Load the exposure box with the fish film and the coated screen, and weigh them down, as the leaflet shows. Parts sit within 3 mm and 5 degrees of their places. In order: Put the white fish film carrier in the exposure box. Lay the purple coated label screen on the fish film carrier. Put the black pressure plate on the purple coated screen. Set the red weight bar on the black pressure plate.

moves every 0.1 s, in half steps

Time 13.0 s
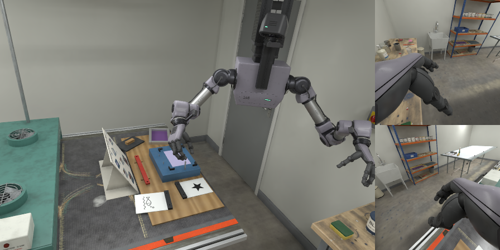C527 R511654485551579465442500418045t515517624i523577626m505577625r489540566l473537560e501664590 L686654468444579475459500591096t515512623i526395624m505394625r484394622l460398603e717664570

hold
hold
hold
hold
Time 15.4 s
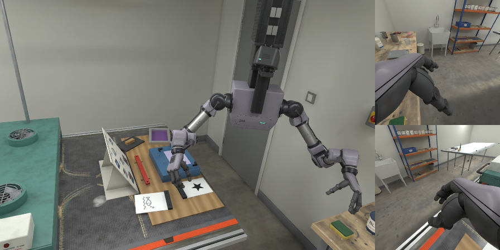C527 R512694485551579465442500418045t515517624i523577626m505577625r489540566l473537560e501703591 L687693468444579475459500591096t515512623i526395624m505394625r484394622l460398603e717702571

R500526500e495532496 L500526500e503534493
R500512500e496518498 L500514500e502520496
hold
hold
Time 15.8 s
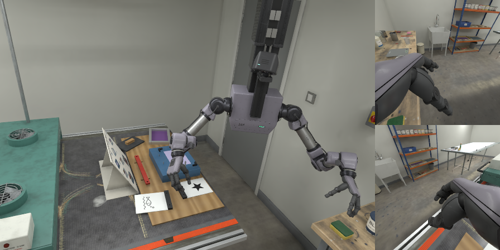C527 R512697485551579465442500418045t515517624i523577626m505577625r489540566l473537560e500707590 L687697468444579475459500591096t515512623i526395624m505394625r484394622l460398603e717707570

hold
hold
hold
R498506504500494500500
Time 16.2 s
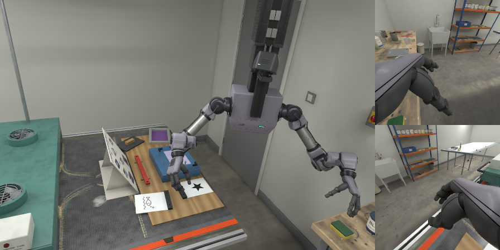C527 R512697485551579465442500418045t515517624i523577626m505577625r489540566l473537560e500707590 L687697468444579475459500591096t515512623i526395624m505394625r484394622l460398603e717707570

R496512509500486500500
R490520515500478500500
R489528521500472500500
R487530524500468500500
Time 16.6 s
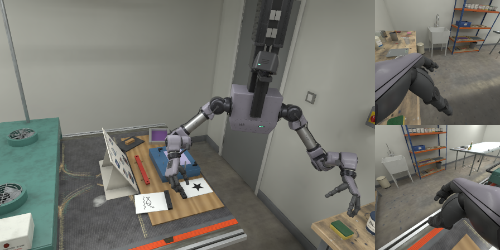C527 R510701488555579473456500410045t515517624i523577626m505577625r489540566l473537560e492700598 L687697468444579475459499591096t515512623i526395624m505394625r484394622l460398603e717707570

R487532524502464499500
R487532524502462499500
R487532524500462500500
R487532524500464500500
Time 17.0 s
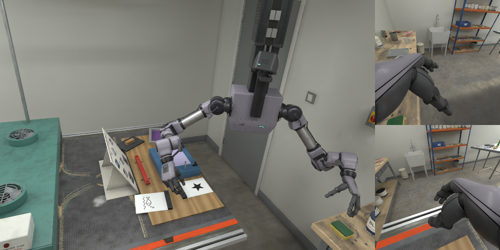C527 R508707493560579488479501402045t515517624i523577626m505577625r489540566l473537560e483691603 L687697468444579475459499591096t515512623i526395624m505394625r484394622l460398603e717707570

R488534526501464502500
R489532525501464502500
R489532525500462500500
R489534525500462500500
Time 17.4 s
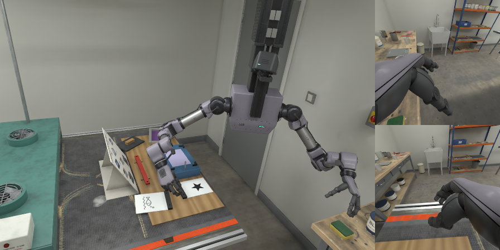C527 R505716500561579507511501401045t515517624i523577626m505577625r489540566l473537560e483690601 L687697468444579475459500591096t515512623i526395624m505394625r484394622l460398603e717707570

R491532524499464503500
R491534524498464504500
R489534525498462504500
R490532527496462505500
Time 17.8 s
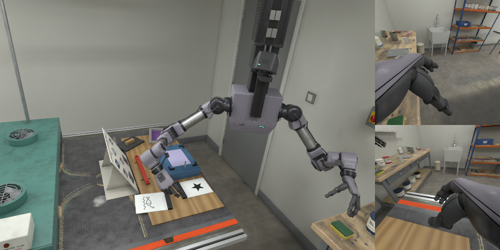C527 R503722506556580520534500406045t515517624i523577626m505577625r489540566l473537560e486693596 L687697468444579475459500591096t515512623i526395624m505394625r484394622l460398603e717707570

R492532526496464505500
R490532527494466506500
R492532526492464507500
R492532526492464507500
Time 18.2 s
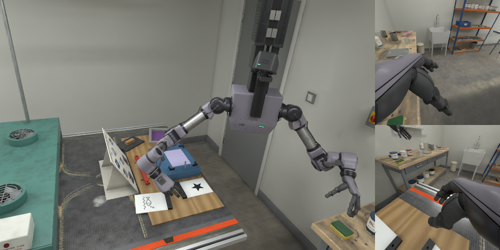C527 R501730513544584532561497421045t515517624i523577626m505577625r489540566l473537560e490696591 L687697468444579475459500591096t515512623i526395624m505394625r484394622l460398603e717707570

R492530526492466507500
R490530527491466508500
R491532528490466506500
R493532527488466507500
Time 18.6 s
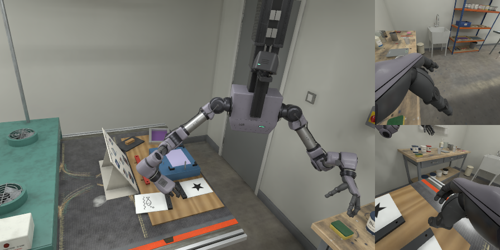C527 R498737519531588535580495440045t515517624i523577626m505577625r489540566l473537560e492698589 L687697468444579475459500591096t515512623i526395624m505394625r484394622l460398603e717707570

R493530527486466508500
R493528527486468508500
R493528527485468506500
R493530527485468506500
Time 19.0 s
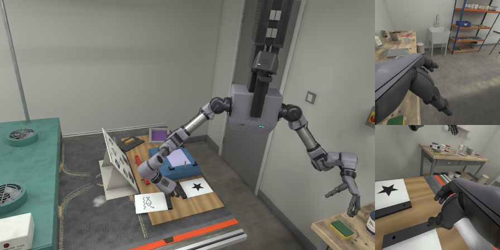C527 R496743524519593532591495460045t515517624i523577626m505577625r489540566l473537560e494700590 L687697468444579475459500591096t515512623i526395624m505394625r484394622l460398603e717707570

R493530527486468508500
R491530528486468508500
R491530528485468506500
R493528527485468506500
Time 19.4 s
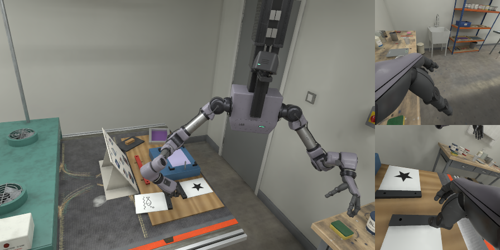C527 R494751531506597523599497487045t515517624i523577626m505577625r489540566l473537560e495703594 L687697468444579475459500591096t515512623i526395624m505394625r484394622l460398603e717707570

R491530528484468508500
R492532526485468506500
R494532525487470505500
R495528519489474504500
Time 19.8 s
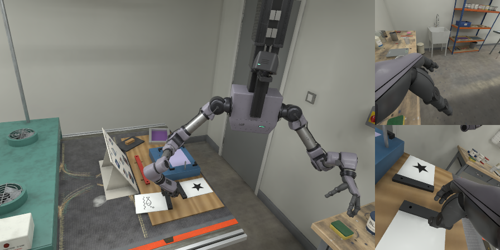C527 R492758536497599512599502512045t515517624i523577626m505577625r489540566l473537560e495705599 L687697468444579475459500591096t515512623i526395624m505394625r484394622l460398603e717707570

R495526515490478503500
R498520508494484501500
R500514504497490502500
R499508503
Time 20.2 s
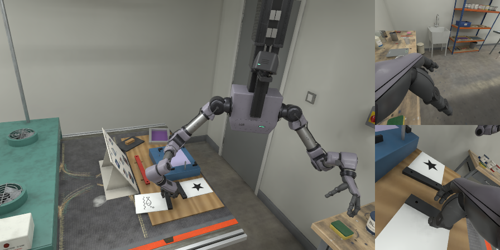C527 R491763538494600506597505524045t515517624i523577626m505577625r489540566l473537560e497707601 L687697468444579475459500591096t515512623i526395624m505394625r484394622l460398603e717707570

hold
hold
hold
R499514498t500504500i500495500m500497500
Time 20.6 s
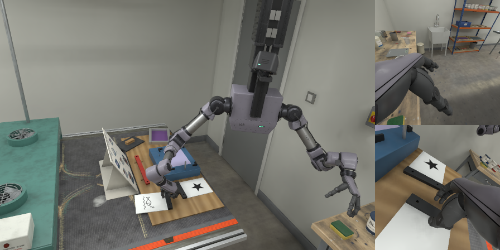C527 R491763539493600506597505524045t515517624i523577626m505577625r489540566l473537560e497707601 L687697468444579475459500591096t515512623i526395624m505394625r484394622l460398603e717707570

R499530498t500506500i499494500m500495500
R502532499i499494500
R500526500t500505500i499494500m500495500
R500514500t500504500i499494500m500496501
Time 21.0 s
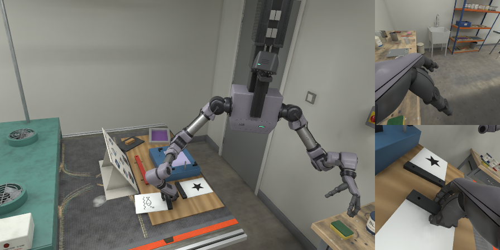C527 R491768538493600506597505524034t516523624i523570626m505572625r489540566l473537560e500709599 L686697468444579475459500591096t515512623i526395624m505394625r484394622l460398603e717707570

Rt499503500i499494500m500496501
Rt499503500i499493499m500496500
Rt499505500i500498499m500496500
Rm500496500
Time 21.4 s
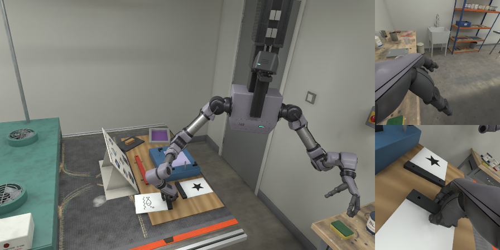C527 R491768538493600505597506524030t516523625i522567626m505568625r489540566l473537560e500709599 L686697468444579475459499591096t515512623i526395624m505394625r484394622l460398603e717707570

R502514503t499506500m500501501
R502514503501500497500t499506500
Rt499507499
Rt499507499i500499500
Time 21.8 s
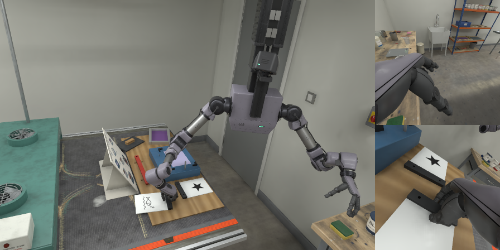C527 R491768538493600505597506525029t516525625i522569626m505569625r489540566l473537560e500709600 L686697468444579475459500591096t515512623i526395624m505394625r484394622l460398603e717707570

Rt499508499
Rt499507499
hold
Rt499508499
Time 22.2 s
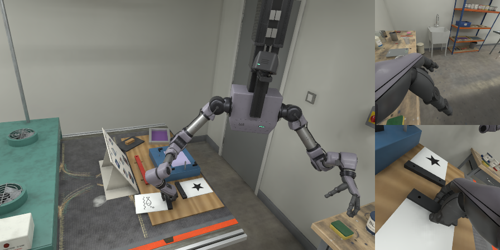C527 R490768538493600505597506525029t516525625i522570626m505570625r489540566l473537560e500709600 L686697468444579475459500591096t515512623i526395624m505394625r484394622l460398603e717707570

hold
hold
R505510504m500499500
R505504504
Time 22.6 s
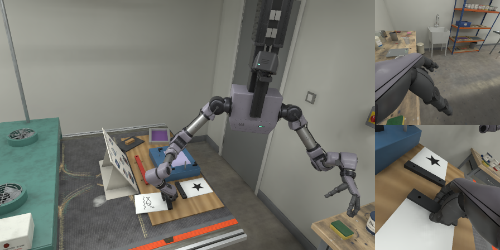C527 R490768538493600505597506524028t515527625i522570626m505569625r489540566l473537560e500709600 L686697468444579475459500591096t515512623i526395624m505394625r484394622l460398603e717707570

R505502504t500507499
Rt500506498i500496499m500497499
Rt502516495i499490497m500492497r500500498l500500498
Rt503526490i499485495m500487495r500500497
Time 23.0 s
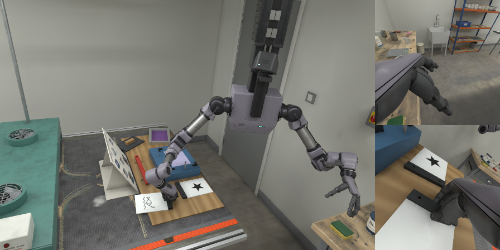C527 R491768538493600505597505524025t515529625i522569626m505569625r489540566l473537560e500709600 L686697468444579475459500591096t515512623i526395624m505394625r484394622l460398603e717707570

Rt503529489i499484496m500486495l500500497
Ri499485496r500500497
Rt504528489l500499497
Rr500500498
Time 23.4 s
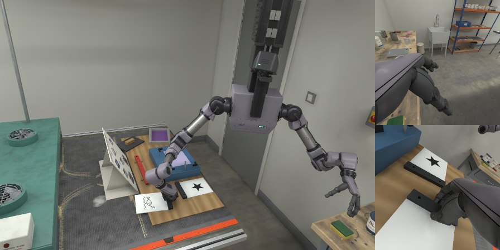C527 R491768538494600506597505524022t515530624i522567626m505568625r489540563l473537557e500709600 L686697468444579475459500591096t515512623i526395624m505394625r484394622l460398603e717707570

hold
hold
hold
hold
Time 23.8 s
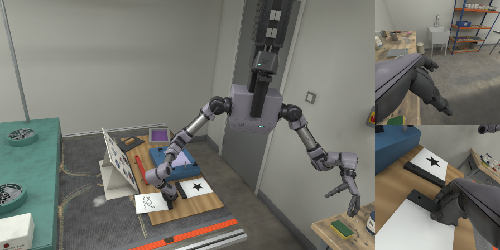C527 R491768538494600506597505524022t515530624i522567626m505568625r489540561l473537555e500709600 L686697468444579475459500591096t515512623i526395624m505394625r484394622l460398603e717707570

hold
hold
hold
hold
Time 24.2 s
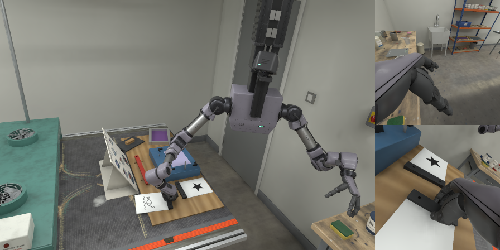C527 R491768538494600506597505524022t515530624i522567626m505568625r489540561l473537555e500709600 L686697468444579475459500591096t515512623i526395624m505394625r484394622l460398603e717707570

R500484500
R500464500
R497436499
R497414499
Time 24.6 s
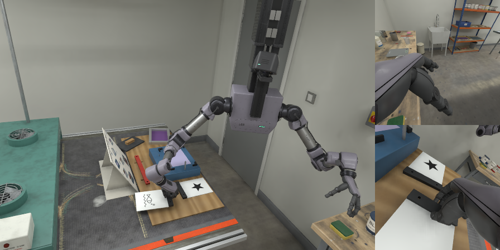C527 R491760538494600506597505524022t515530624i522567626m505568625r489540561l473537555e496705602 L687697468444579475459499591096t515512623i526395624m505394625r484394622l460398603e717707570

R498402501
R500400500
R500414500
R500430500
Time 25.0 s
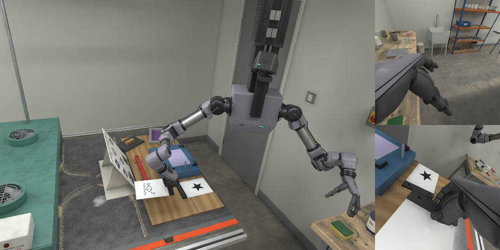C527 R491740538493600505597505525022t515530624i522567626m505568625r489540561l473537555e485693605 L686697468444579475459499591096t515512623i526395624m505394625r484394622l460398603e717707570

R500450500
R499468498
R499484498
hold
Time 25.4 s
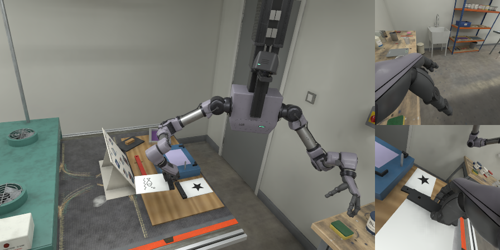C527 R491732538494600506597505525022t515530624i522567626m505568625r489540561l473537555e481687605 L687697468444579475459500591096t515512623i526395624m505394625r484394622l460398603e717707570

hold
B500500499
B500502494
B500506484
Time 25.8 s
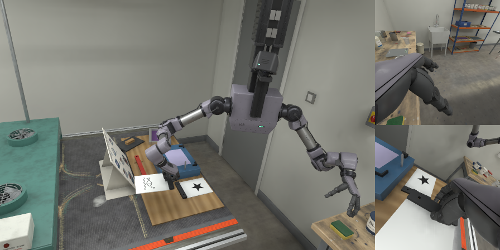C527 R491732539494600506597504524022t515530624i522567626m505568625r489540561l473537555e482687606 L686697468444579475459500591096t515512623i526395624m505394625r484394622l460398603e717707569

B500511473
B499515462
B499518452
R501500502500500503500 B500522443
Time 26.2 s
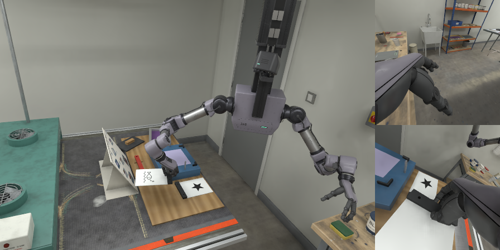C527 R489732553495600506599504513022t515530624i522567626m505568625r489540561l473537555e487687620 L675697460441579482470499595096t515512623i526395624m505394625r484394622l460398603e717707557

B500525436
B500527430
B500528426
B500529423
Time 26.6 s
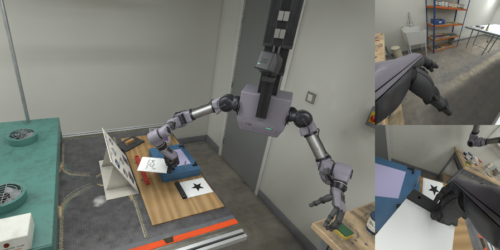C527 R490732575495600507600505495022t515530624i522567626m505568625r489540561l473537555e503687645 L656697450439579493488499599096t515512623i526395624m505394625r484394622l460398603e714707535

B500529424
B500529425
B500529425
B500526431
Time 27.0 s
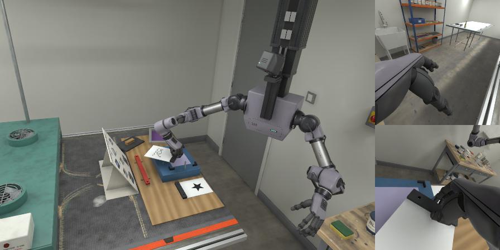C527 R498732606497600508595505469022t515530624i522567626m505568625r489540561l473537555e525687668 L625697442439579509514499599096t515512623i526395624m505394625r484394622l460398603e705707512

B500524437
R497498501 B500521445
B500517454
B500514463
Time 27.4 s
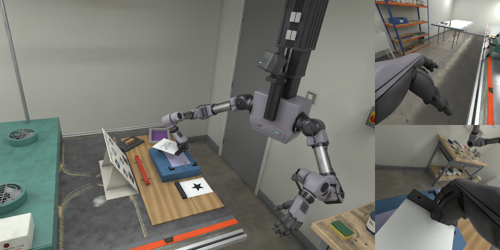C527 R506732623499600508589505454022t515530624i522567626m505568625r489540561l473537555e545687681 L607697441442579518529499596096t515512623i526395624m505394625r484394622l460398603e695707496

B500510473
B500505486
hold
hold
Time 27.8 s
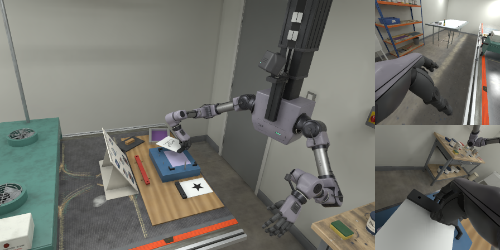C527 R510732630499600509585505448022t515530624i522567626m505568625r489540561l473537555e551687684 L598697442443579522536499593096t515512623i526395624m505394625r484394622l460398603e692707491

hold
hold
R498496500500506500500
R494492499500512500500
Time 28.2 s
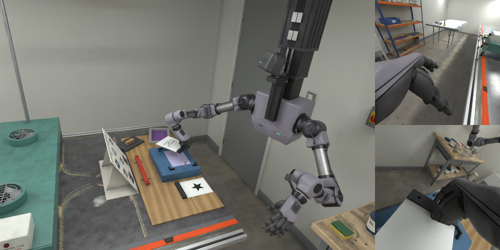C527 R510732630499600508585505447022t515530624i522567626m505568625r489540561l473537555e551687685 L598697442443579522536500593096t515512623i526395624m505394625r484394622l460398603e692707492

R488492499502520500500
R483494496500528500500
R481494495500534500500
R478496497500534502500
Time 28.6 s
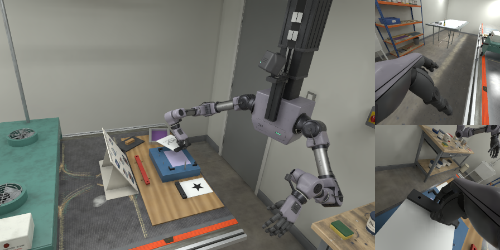C527 R507730629502600509572505431022t515530624i522567626m505568625r489540561l473537555e550683687 L598697442443579522536500593096t515512623i526395624m505394625r484394622l460398603e692707492

R476498496500536502500
R477498494500536500500
R479498495500534500500
R479500495500534502500
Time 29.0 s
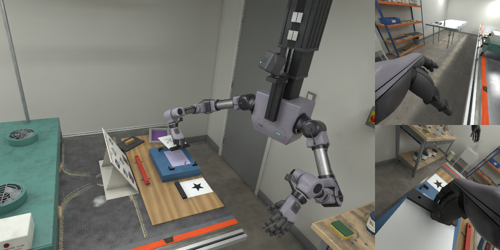C527 R502730628504600508551505414022t515530624i522567626m505568625r489540561l473537555e550679690 L598697442443579522536500593096t515512623i526395624m505394625r484394622l460398603e692707492

R476500496501536502500
R476498496500536500500
R477498494500536500500
R477500494500536502500
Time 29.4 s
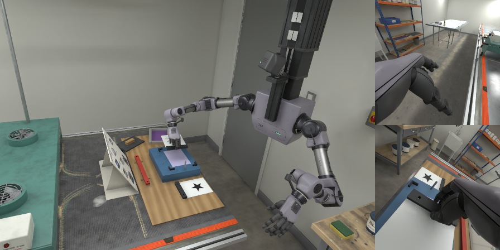C527 R497730627506600507526505404022t515530624i522567626m505568625r489540561l473537555e551674692 L598697442443579522536500593096t515512623i526395624m505394625r484394622l460398603e692707492

R477500494500536502500
R476498496502534500500
R475498494502534500500
R475498494500534500500
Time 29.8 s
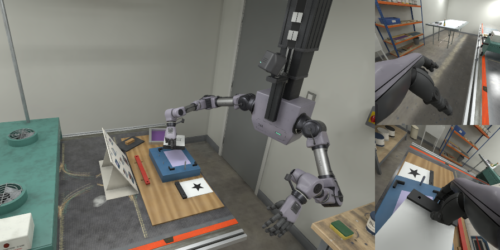C527 R493730626507600506502506400022t515530624i522567626m505568625r489540561l473537555e551672694 L598697442443579522536500593096t515512623i526395624m505394625r484394622l460398603e692707492

R476498496500536500500
R474500496500536502500
R475500494500536502500
R475500494500536500500
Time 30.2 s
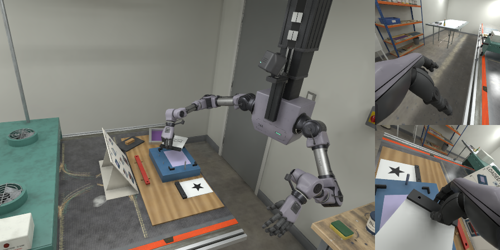C527 R486730624509600503472505404022t515530624i522567626m505568625r489540561l473537555e552671695 L598697442443579522536500593096t515512623i526395624m505394625r484394622l460398603e692707492

R473498493502536500500
R473498493502536500500
R473500493500534500500
R473500493500534500500
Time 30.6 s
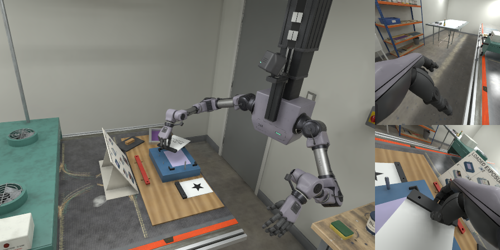C527 R480730623510600501447506415022t515530624i522567626m505568625r489540561l473537555e553678693 L598697442443579522536500593096t515512623i526395624m505394625r484394622l460398603e692707492

R475504494502536500500
R477512494502536500500
R481520495500534500500
R482528498500536500500
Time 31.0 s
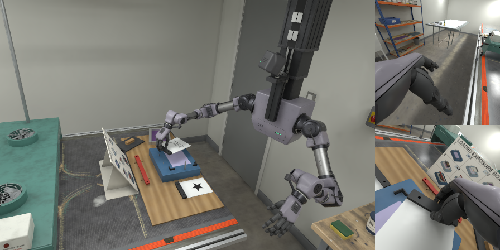C527 R475733622510599498426506433022t515530624i522567626m505568625r489540561l473537555e554688687 L598697442443579522536500593096t515512623i526395624m505394625r484394622l460398603e692707492

R486538499502536500500
R490542498502532500500
R495542497502528500500
R498540500502522500500
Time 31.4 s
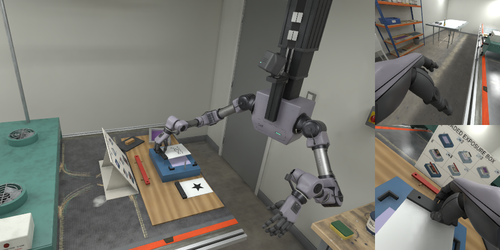C527 R473742621509600496412506453022t515530624i522567626m505568625r489540561l473537555e558700679 L598697442443579522536500593096t515512623i526395624m505394625r484394622l460398603e692707492

R500532500500516500500
R500522500500510500500
R500510500
hold
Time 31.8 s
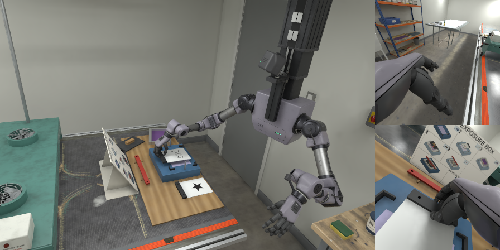C527 R473747621508600495408506461022t515530624i522567626m505568625r489540561l473537555e561704676 L598697442443579522536500593096t515512623i526395624m505394625r484394622l460398603e692707492

hold
hold
R498500501500500498500
R498504501501500496500
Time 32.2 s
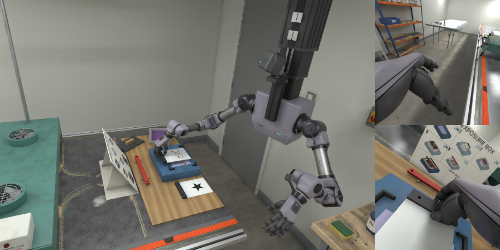C527 R473747621509600495408506461022t515530624i522567626m505568625r489540561l473537555e561704676 L598697442443579522536500593096t515512623i526395624m505394625r484394622l460398603e692707492

R498506501
R498508500
R500510500
R500510500
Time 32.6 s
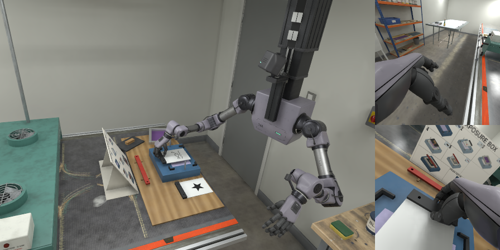C527 R473749621510599495408507461022t515530624i522567626m505568625r489540561l473537555e561705675 L598697442443579522536500593096t515512623i526395624m505394625r484394622l460398603e692707492

R500510500
R500510500
R500510500
R500510500
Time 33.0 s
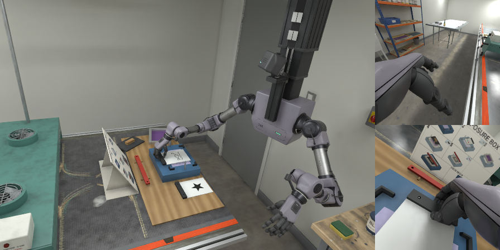C527 R473751621510599496408507461022t515530624i522567626m505568625r489540561l473537555e561706673 L598697442443579522536500593096t515512623i526395624m505394625r484394622l460398603e692707492

R500510500
R500510500
hold
R500498500
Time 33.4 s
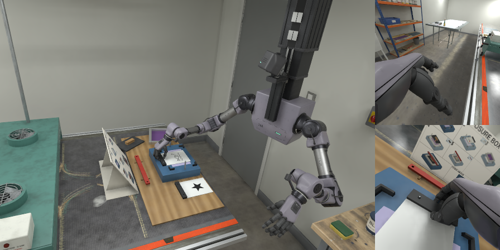C527 R473753621510599495408507461022t515530624i522567625m505567625r489540561l473537555e562707673 L598697442443579522536500593096t515512623i526395624m505394625r484394622l460398603e692707492

hold
hold
hold
hold
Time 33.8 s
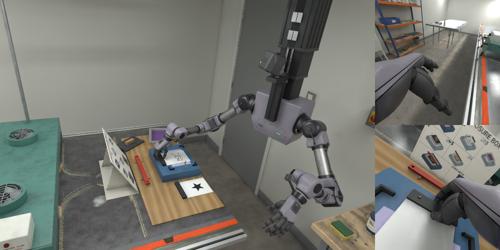C527 R473753621510599495408507461022t515530624i522567625m505567625r489540561l473537555e562707673 L598697442443579522536499593096t515512623i526395624m505394625r484394622l460398603e692707492

hold
R498500501t503522493i499489497m500490497
Rt501508498i500496499m500497499
Rt500499500i500501500m500501500
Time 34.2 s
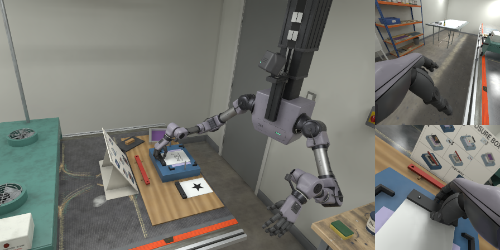C527 R472753621510599495408507461023t515529625i522567626m505567625r489540561l473537555e562707673 L598697442443579522536500593096t515512623i526395624m505394625r484394622l460398603e692707492

hold
Ri500501500m500501500
Rt500500499i500501500m500501500
Rt500498500i500503500m500503500
